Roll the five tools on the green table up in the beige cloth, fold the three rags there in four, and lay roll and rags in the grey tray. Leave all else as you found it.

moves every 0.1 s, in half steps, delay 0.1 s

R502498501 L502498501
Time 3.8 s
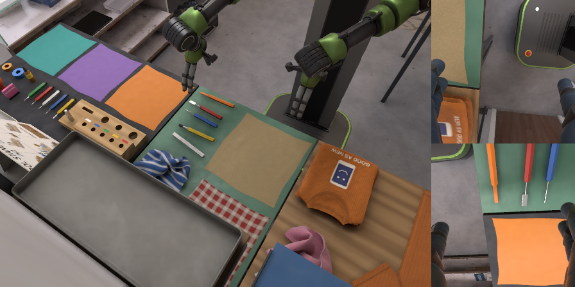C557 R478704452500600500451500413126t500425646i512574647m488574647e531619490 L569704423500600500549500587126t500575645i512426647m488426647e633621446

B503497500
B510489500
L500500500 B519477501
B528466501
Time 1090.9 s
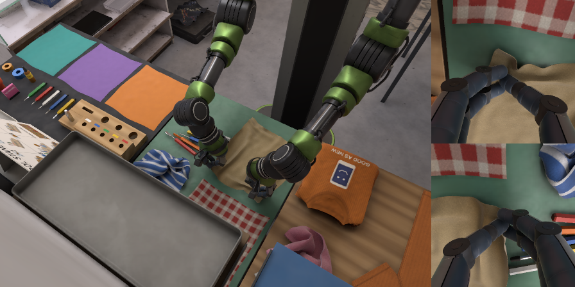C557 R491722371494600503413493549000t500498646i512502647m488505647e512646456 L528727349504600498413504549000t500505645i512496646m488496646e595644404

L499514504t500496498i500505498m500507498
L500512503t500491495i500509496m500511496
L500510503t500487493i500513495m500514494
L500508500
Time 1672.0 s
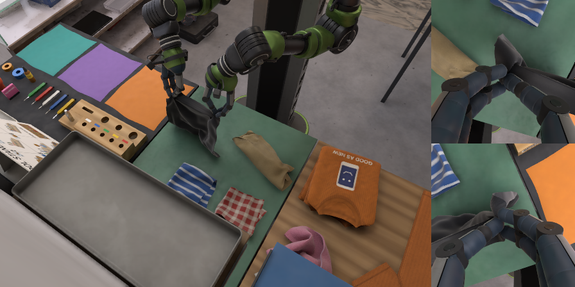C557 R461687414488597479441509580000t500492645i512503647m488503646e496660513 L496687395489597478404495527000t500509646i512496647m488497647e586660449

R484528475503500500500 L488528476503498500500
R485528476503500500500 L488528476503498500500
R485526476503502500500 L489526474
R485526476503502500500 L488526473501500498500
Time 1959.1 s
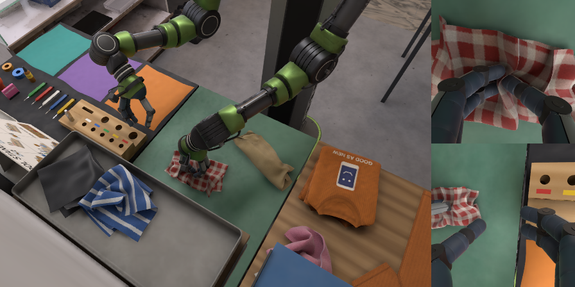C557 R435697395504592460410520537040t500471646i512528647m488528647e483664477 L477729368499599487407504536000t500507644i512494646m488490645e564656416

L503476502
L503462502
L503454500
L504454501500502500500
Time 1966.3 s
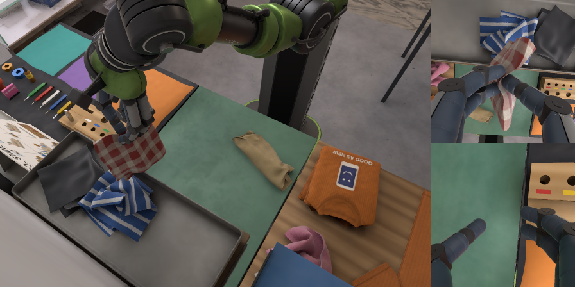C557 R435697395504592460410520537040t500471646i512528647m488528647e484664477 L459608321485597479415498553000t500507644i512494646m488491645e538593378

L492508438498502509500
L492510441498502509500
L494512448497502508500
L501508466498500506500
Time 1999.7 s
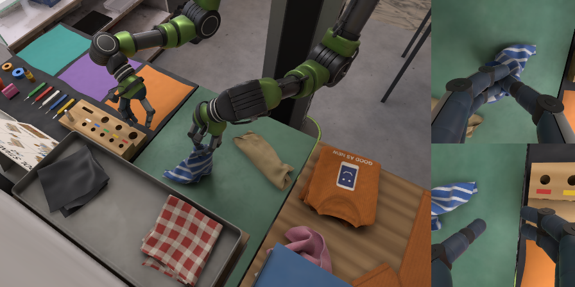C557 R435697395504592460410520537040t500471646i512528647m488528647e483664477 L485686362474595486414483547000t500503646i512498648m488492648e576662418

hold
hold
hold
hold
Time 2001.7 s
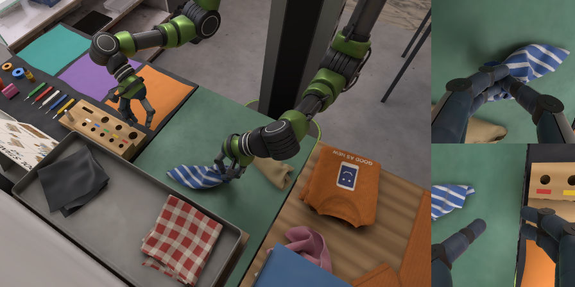C557 R435697395504592460410520537040t500471646i512528647m488528647e483664477 L503705352469595495413474543000t500503646i512498648m488492648e586664417

L541540479
L543538477503498502500
L541538479505498504500
L543536477505498504500
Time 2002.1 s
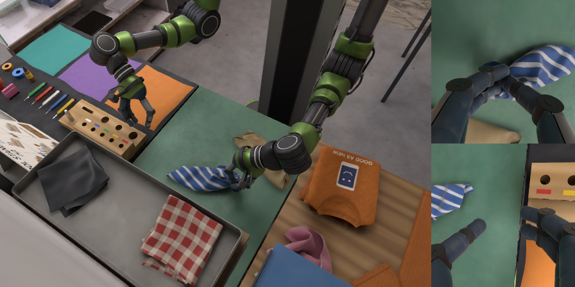C557 R435697395504592460410520537040t500471646i512528647m488528647e483664477 L509711348468595497413472541000t500503646i512498648m488492648e588664417

L541536479506498502500
L540532477506498502500
L540530477506496502500
L540530477503496502500
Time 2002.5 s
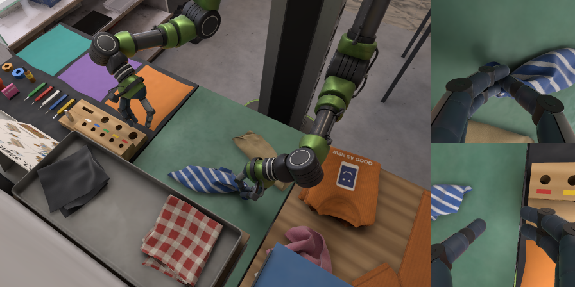C557 R435697395504592460410520537040t500471646i512528647m488528647e483664477 L517718344466594500413469539000t500503646i512498648m488492648e590664414

L539528479503496502500
L539528479503498502500
L539526479506498502500
L536524479
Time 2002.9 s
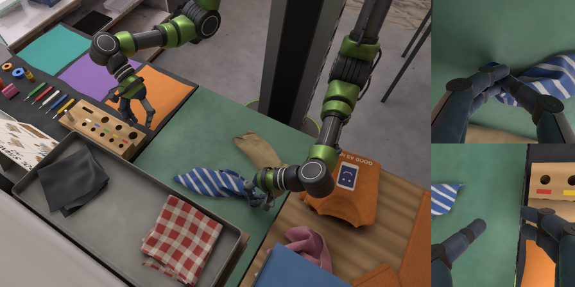C557 R435697395504592460410520537040t500471646i512528647m488528647e483664477 L523723340465593502413466536000t500503646i512498648m488492648e591663411

L526514485502498501500
L513506492500498500500
hold
hold
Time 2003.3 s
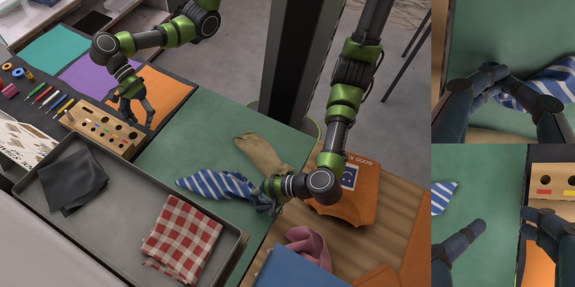C557 R435697395504592460410520537040t500471646i512528647m488528647e483664477 L527725338464593503413465535000t500503646i512498648m488492648e592663410

hold
R526500485499502502500
R553500470500506503500
R571502459502506504500
R573502457504506505500
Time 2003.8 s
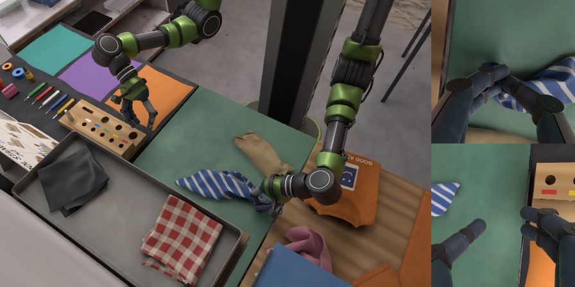C557 R440698392503592460410520539040t500471646i512528647m488528647e487665478 L526725338464593503413466535000t500503646i512498648m488492648e592663410

R570502458504506505500
R569504459504506505500
R565504461500504503500
R562506462
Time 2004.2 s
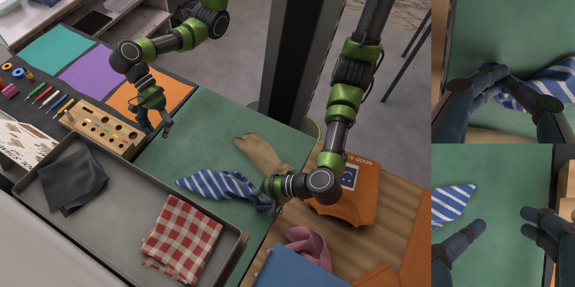C557 R450698385499593462411516543040t500471646i512528647m488528647e491666478 L527725338464593503413466535000t500503646i512498648m488492648e592663410

R559508462498500496500
R558508463498498496500
R555508464498498496500
R550508467497498498500
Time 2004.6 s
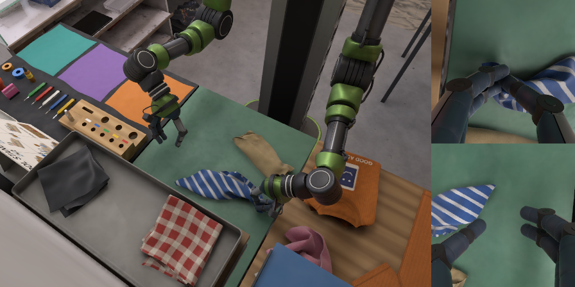C557 R462700378499593462411517543040t500471646i512528647m488528647e495667477 L527725338464593503413466535000t500503646i512498648m488492648e592663410

R535506477
hold
hold
hold
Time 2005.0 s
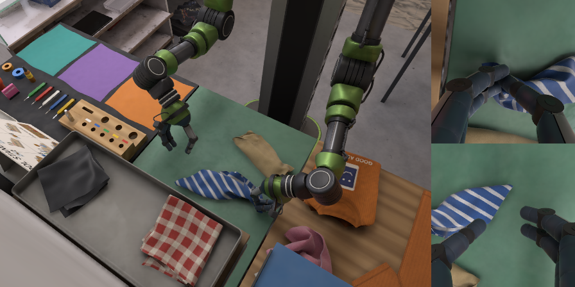C557 R467701373500592461411518542040t500471646i512528647m488528647e495667476 L527725338464593503413466535000t500503646i512498648m488492648e592663410

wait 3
R500498503
hold
hold
R518502503501506496500
R535506504504512491500
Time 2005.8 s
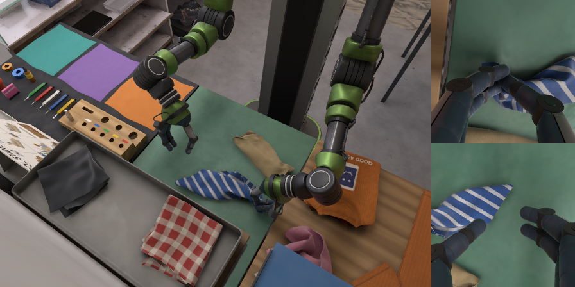C557 R468701374501592461411519543040t500471646i512528647m488528647e496667476 L527725338464593503413466535000t500503646i512498648m488492648e592663410

R552510504506516489500
R556510505507518490500
R559514505507518490500
R559516505508518489500
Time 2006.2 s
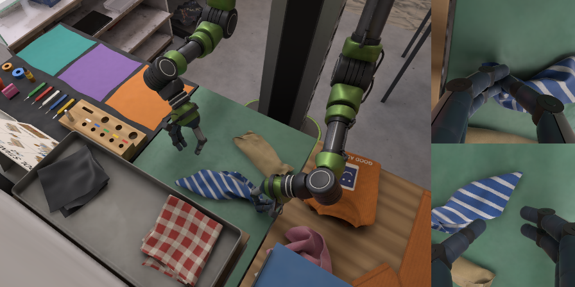C557 R476703374502593464417522551040t500471646i512528647m488528647e498667479 L527725338464593503413466535000t500503646i512498648m488492648e592663410

R562520504507520488500
R564522506507524488500
R566524505506526489500
R566526505504526488500
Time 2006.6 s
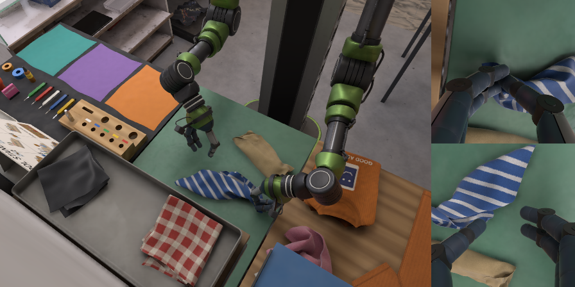C557 R488707375505595469427525564040t500471646i512528647m488528647e503669484 L527725338464593503413466535000t500503646i512498648m488492648e592663410

R548518503503518492500
R525510504501510496500
hold
hold
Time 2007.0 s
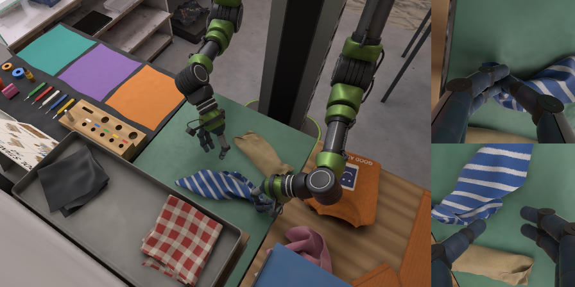C557 R494710375505595470434526570040t500471646i512528647m488528647e505669487 L527725338464593503413466535000t500503646i512498648m488492648e592663410

hold
R479492511497496498500 L494486508497500498500
R459488521494492495500 L488474513494502495500
R440484530491490496500 L480464517490502493500
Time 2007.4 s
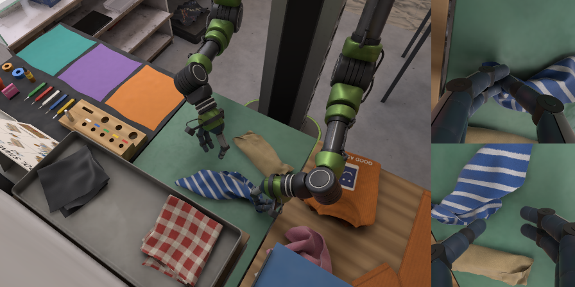C557 R491709376507595468433528568040t500471646i512528647m488528647e504669487 L526724338465594502413467536000t500503646i512498648m488492648e592663411

R439484531491488496500 L477462517490502493500
R440482530491488496500 L477462517490502493500
R443482525492488494500 L478460519490502493500
R446484525492488494500 L480458517490502493500
